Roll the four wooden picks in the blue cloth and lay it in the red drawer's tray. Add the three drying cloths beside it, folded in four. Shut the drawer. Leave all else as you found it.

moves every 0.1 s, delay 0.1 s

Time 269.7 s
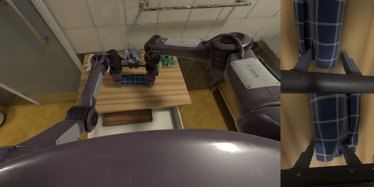C562 R515666361500600500499500600064e566563318 L465666361500600500501500400064e447607279

R500500498500500500460 L500499498500500500460
R500499498 L500499498500500500460
R500499499500500500460 L500499498500500500490
R500499499500500500490 L500499499500500500490
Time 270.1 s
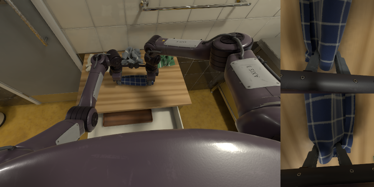C562 R515666361500600500499500600024e566563318 L465666361499600500501500400021e447607279

R500499499500500499490 L500499499500500500490
R500499499500500500493 L500499499500500500490
R500499499500500500494 L500499499500500500490
R500499498500500500491 L500499498500500500491
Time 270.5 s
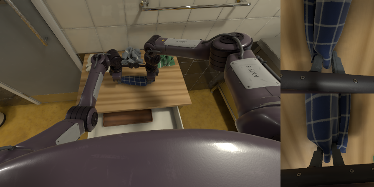C562 R515666361500600500499500600028e566563318 L465666361499600500501500400011e447607279

R500499498500500500490 L500499498500500500494
R500499499500500500490 L500499498500500499493
R500500499500500500491 L500499499500500499477
R500500499500500500491 L500499499500500500500
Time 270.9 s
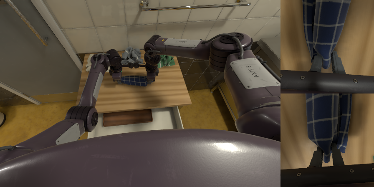C562 R515666361500600500499500600019e565563318 L465666361500600500501500400007e447607279

R500499499500500500490
hold
R500499498500500500493
R500499498500500500495
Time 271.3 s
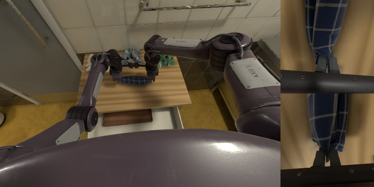C562 R515666361500600500499500600008e565563318 L465666361500600500501500400004e447607280

hold
hold
hold
hold
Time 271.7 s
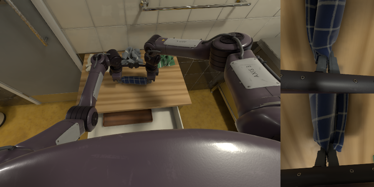C562 R515665362500600500499500600004e566563318 L465666361500600500501500400003e447607280

R500500498500499500490
hold
hold
hold
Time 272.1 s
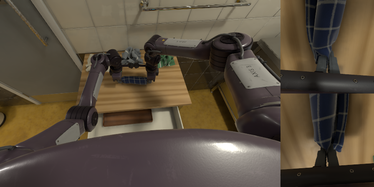C562 R515666361500600500499500600004e566563318 L465666361500600500501500400004e447607280

hold
hold
hold
hold
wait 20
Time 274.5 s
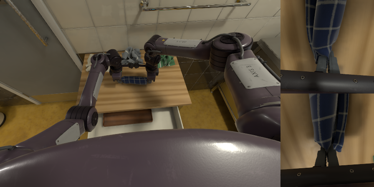C562 R515666361500600500499500600004e566563318 L465666361500600500501500400004e447607280

hold
hold
hold
hold
hold
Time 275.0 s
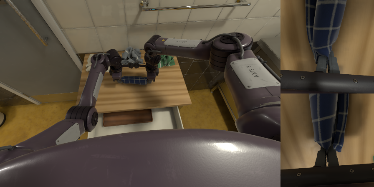C562 R515666361500600500499500600004e566563318 L465666361500600500501500400004e447607280

hold
hold
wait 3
Le501502497
Le503506492
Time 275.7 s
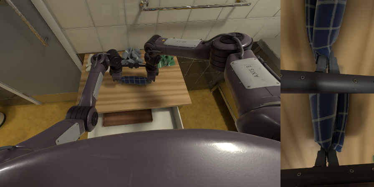C562 R515666361500600500499500600004e566563318 L465666361500600500501500400004e448608279

Le503506492
Le502505493
Le502504494
hold
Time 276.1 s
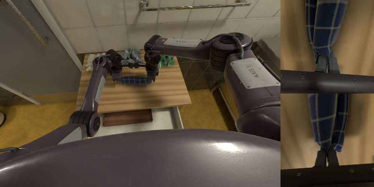C562 R515666361500600500499500600004e566563318 L465666361500600500501500400003e449611274

Le501503497
hold
R500499499 L500498499e501501497
R499496499 L499496498501499500500
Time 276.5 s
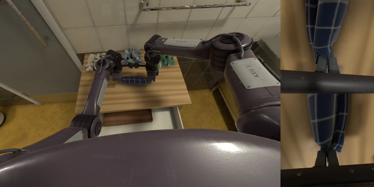C562 R515665361500600500499500600004e566563318 L465665361500600500501500400003e450612272

R499492498501500500500 L500492497
R499487498502500500500 L500487497502500501500
R499484497502500500500 L500483497502499500500
R499482495502500500500e506489500 L499481494502499500500
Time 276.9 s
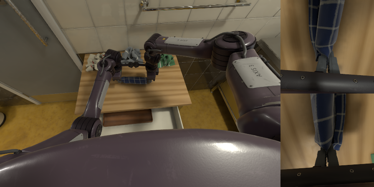C562 R515662361500600502499498600004e568561318 L465662360499600502501502400003e451614270

R499481494502499500500e505488501 L499480492503499500500
R498482492503498500500 L498482489504498500500
R498483490504499500500 L497484487504498500500
R497484489504499500500 L497485485503498500500
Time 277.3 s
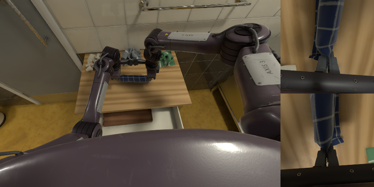C562 R514654358500600506497494600004e573555318 L465653357499600507503507400003e450617264

R497485489503498501500 L497485485503498500500
R497486489503498501500 L497486487503498500500
R497487490503498500500 L498488489503498500500
R498490492503499500500 L498491490502499501500
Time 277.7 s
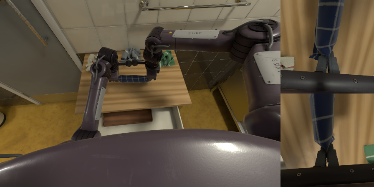C562 R513647354499599511495488599004e577552317 L463647351499599512506512401003e450619258

R498493494502499500500 L498494493502499500500
hold
L500499499500500500500
hold
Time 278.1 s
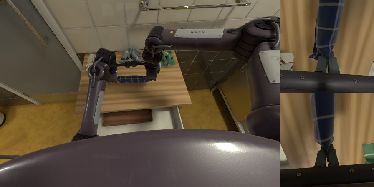C562 R512645353499599514494486599004e577552317 L463645349499599514507514401003e450620257

L500499499
hold
hold
hold
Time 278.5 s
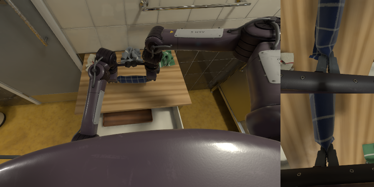C562 R512645353499599514494486599004e577552317 L463645349498599514507514401003e450620257

L499500499
hold
hold
hold
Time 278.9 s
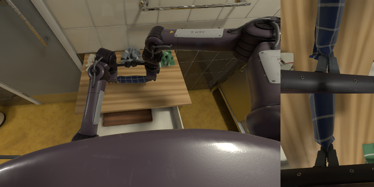C562 R512645353499599514494486599004e577552317 L463645349498599514507514401003e450620257

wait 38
R499499493501500500500 L499499493501499500500
R498499488502499500500 L499499487502499500500
R497499481503499500500 L498499481503499500500
R497499476504499500500 L497499476504499500500
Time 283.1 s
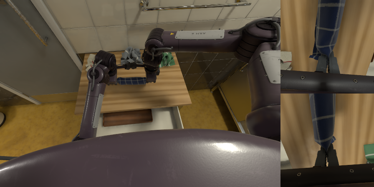C562 R512645348498599516493484598004e579552316 L463645344498599517508517402003e448622251

R496499473505498500500 L496500472504498500500
R496499471505498500500e502500499 L496500470504498500500
R495499470504498500500e502499501 L496499470504498500500
R495500469504498500500e499502501 L496499470504498500500
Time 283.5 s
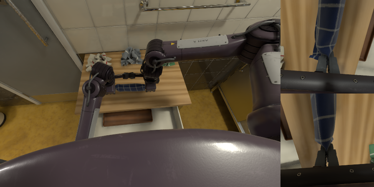C562 R510646336498597524490476597004e581553316 L461646332497597523510523403003e444624237

R496501469504498500500e498503502 L497500469504498500500
R497501469504498500500e494501502 L497501469504499500500
R497502469503499501500e490494503 L497502469504499500500
R497503469503500500500e484493506 L498503469503499500500
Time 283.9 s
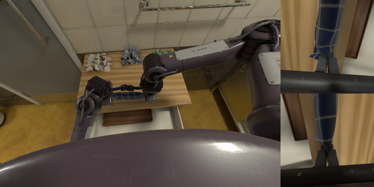C562 R509646323496596529489471595004e578552317 L460646318497596529511529405003e437623221

R498503470502500500500e483496504 L498504469502499500500
R497503469502499500500e477492506 L498504469503500500500
R498504469502499500500e473492507 L498504469503500500500
R498504470503500500500e466491505 L498504469502499500500
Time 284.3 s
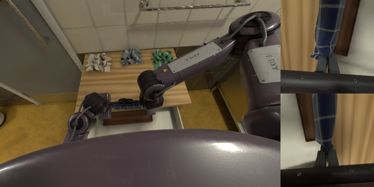C562 R508648310496594533488467594004e568549320 L459648305496594533511533406003e424617207

R499508471503500500500e466500504 L498507470503499500500
R499512475503500500500e475519501 L499511473504500500500
R499520482503500500500 L501518481503500500500
R500526490504500500500 L502524490503500500500
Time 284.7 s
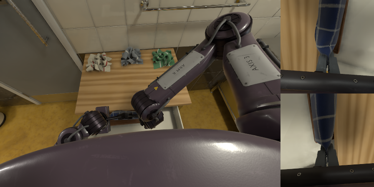C562 R508654300496593537489463592004e556555321 L459653294496593538511538408003e399604209

R500524495504500501500 L502524494503500500500
R500519496 L501521496503500500500
R501517495502499500500 L501519496
R501518495503499500500 L501519495502500500500
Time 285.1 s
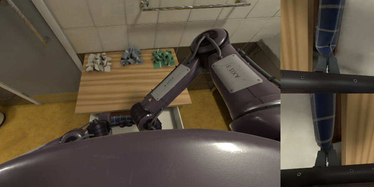C562 R508664297495591541489459590004e551563319 L459663292495591541511541410003e383592229

R501518495503500501500 L501521494503499500500e495489535
R500519496503500501500 L499521496504499501500e500497526
R501523497504500500500 L501524495504500501500e507506523
R500526498506500501500 L500527497507500501500e512511524
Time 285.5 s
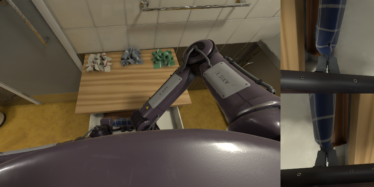C562 R508673296495589546489454588004e547571317 L459673290494589545511546412003e383591243

R500526499508499501500e498529489 L500527499508500501500e515514520
R501523499508499501500e505531488 L500524500508500501500e515515514
R502519500506500501500e505522491 L501519500507499501500e513513509
R501514500504500501500e502513492 L501514499505499501500
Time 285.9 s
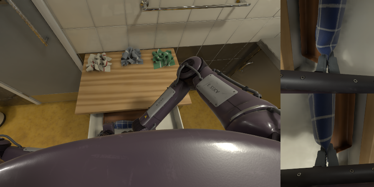C562 R507684297493583555490444583004e547583312 L458684291493583555510556418003e390597250

R501508499503500501500 L501508499
L501502499501500500500
R500499499
hold
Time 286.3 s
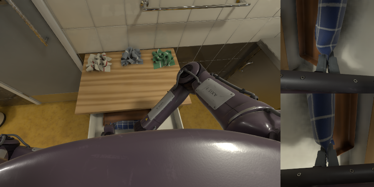C562 R508686297493582557490442581004e547585311 L458686291493582557510557419003e391599251

hold
hold
L501499500
R501500499 L502499500
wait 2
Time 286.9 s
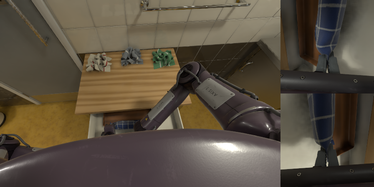C562 R508686297493582557490442581004e547585311 L459686291493582557510557419003e391599251

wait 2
R501500500501500500500 L501500501501500500500
R501500503502500500500 L501500504502500500500
R500500505502500500500 L500500505503500500500
R500500505502500500500 L500500505503499500500
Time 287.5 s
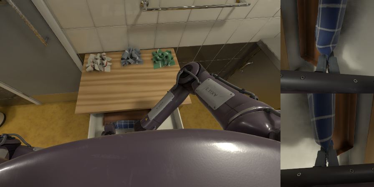C562 R507687298493581559490441580004e547585311 L459687292493580559510559420003e392599251

R500500505503500500500 L500500505503499500500
R500500505503500500500 L500499505503500500500
R500500505503500501500 L500499505503500500500
R500500505503500501500 L500500505503500500500
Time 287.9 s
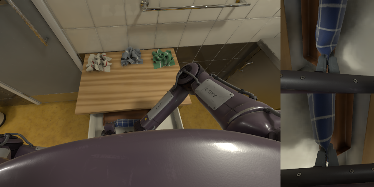C562 R507687301493578562491438578004e546585311 L458687295493578562510563423003e393600252

R500500505503500500500 L500500505503500500500
R501501505 L500500505503500500500
R501501505502500500500 L500500505
R500500505502500500500 L500500505502500500500
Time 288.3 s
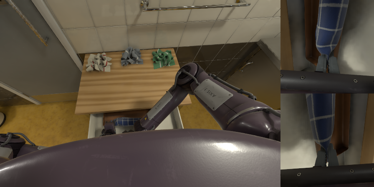C562 R507687303493576565491435575004e546585311 L458687298493576565509565425003e394601252

R500500504502500500500 L500500505502500500500
R500501505503500501500 L501501505502499500500
R500502504 L501501505502499500500
R500501504501499500500 L500501504502500500500
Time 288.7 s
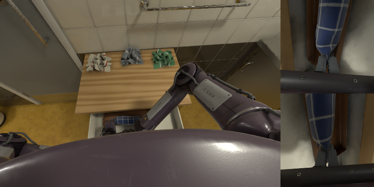C562 R507688306492574567492433573004e545585311 L458688300492574567509567427003e395601253

R500501504501499500500 L500501505502500500500
R500502504502500500500 L500501505502500500500
R500502504 L500501504502500500500
R500502504501500500500 L500502504
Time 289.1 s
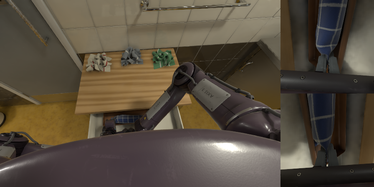C562 R506689308492573568491431572004e543584311 L457689302492572569509569428003e395602253

R500502504501500500500 L501502504501500500500
R500502504501500500500 L501502504
R501502504501500500500 L500502504501499500500
R501502504 L500502504
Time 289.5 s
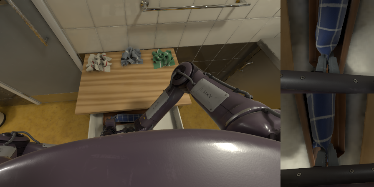C562 R506690310492572569491430571004e542584311 L457690305492571570509570429003e396602253

R500503503501500500500 L501502504501500500500
R500503503 L500502504
R500503503 L500503503501500500500
R500503503e500498501 L500503503
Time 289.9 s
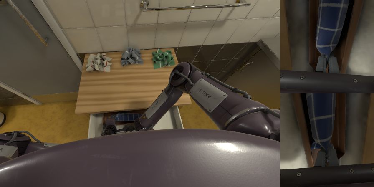C562 R506692312492571570491430571004e540584310 L457692306492571570509571430003e396603253

R500503503e503499501 L501503503
R501503503e502499501 L501503503
R501503502e502499501 L501503502
R500502501e502500501 L500502501
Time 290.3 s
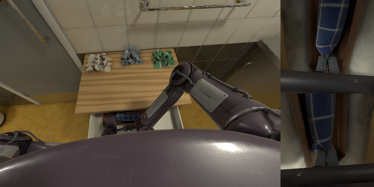C562 R506694314492571570491430571004e542584311 L457694308492571570509571430003e397603254

Re500499501
hold
hold
L501499500
hold
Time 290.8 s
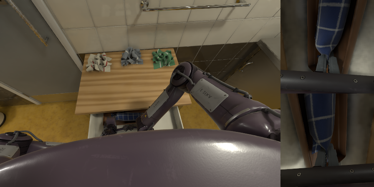C562 R506694314492571570491430571004e542584311 L456694308492571570509571430003e397603254

hold
hold
hold
L501499499
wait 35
R501500500501500501514 L501499499500500500515
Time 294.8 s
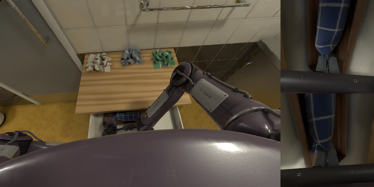C562 R506694314492571570491430571004e542584311 L457694308492571570509571430003e397603254

hold
hold
hold
hold
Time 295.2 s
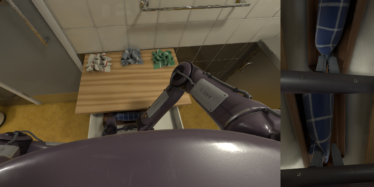C562 R506694314492570571492429570017e542584311 L457694308492571570509571430014e397603254

hold
hold
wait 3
R505501497e504499502 L497501497
R509500496498500500500e509498503 L494500494
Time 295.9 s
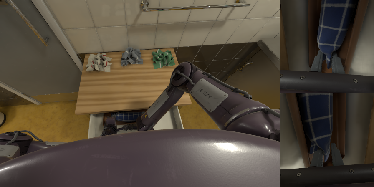C562 R506694314492570571492429570017e543584311 L457694309492570571509571430018e397603254

R511496493498499499500e510496504 L491496490499500501500
R510492490498499499500 L492492487498500501500
R508487487498500500500 L495487485498500500500e491491499
R507485485498500500500 L498484484498500500500
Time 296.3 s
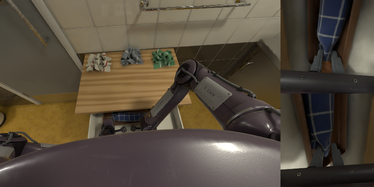C562 R510691311492572569491431572018e548583312 L453691304492572569509570429018e393600252

R506484485498500500500 L500483484497500500500
R505484486497500500500 L500483485497500500500
R504483487495500499500 L499483486495500500500
R504482488493500499500 L500482487493500500500
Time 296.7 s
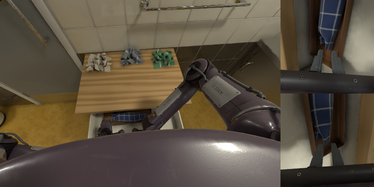C562 R512684305492576565490435575018e558583313 L453684297492575565509566425018e388596250

R504481489491500499500 L500482488491500499500
R503481490490500499500e524495499 L500482489490500499500
R503483490491501499500e519499498 L500482490491500499500
R503484491492501499500e517500498 L500484490492500499500
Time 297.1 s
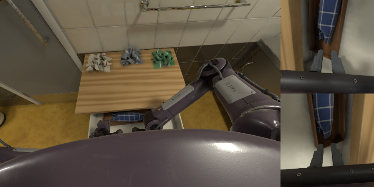C562 R513676300493584554490446584018e569582312 L452676293493584554510555417018e382588247

R502487493494500499500e512500498 L501487492493500499500
R502492495496500500500e508498499 L501491494495500499500
R501496497498500500500 L500495496
hold
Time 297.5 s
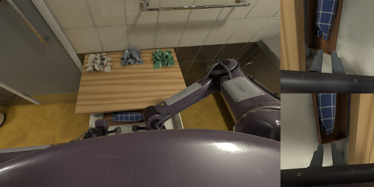C562 R514671298494589546489454588018e573582312 L452671290495588547510547412018e378583242

hold
L501500498
hold
hold
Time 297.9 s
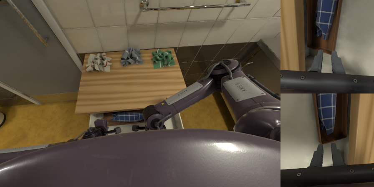C562 R514671297495589546489454588018e573582311 L452671290495588546510547412018e378583242

R501492500499501500511 L501494500499500500515
R501485501498502501500 L502487501498500500500
R501482502497502501500e501488505 L502484501497500500500
R501481503497502501500e495480509 L502484501
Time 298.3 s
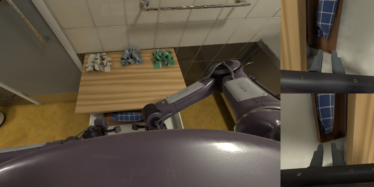C562 R514667298495590544491456589023e574580312 L452667291495589545510545411019e377582239

R501480502497502501500e493476510 L501484501498500500500
R501482502498503500500e495480510 L503485501497500500500
R501486503498503500500e497483507 L501488500
R501488503498503501500e501484505 L502488502498500500500
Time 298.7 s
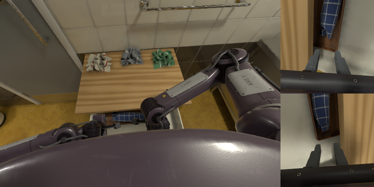C562 R515659299495591540495459591029e572571316 L453660292495591541511542410033e379586232

R501488504498503501500e503484504 L501489502498500500500
R500487504498503501500e503484504 L503488503
R500487504498503501500e503483503 L503488504499500500500e560558467
R501490506499503502500e504483503 L500491506e579556457
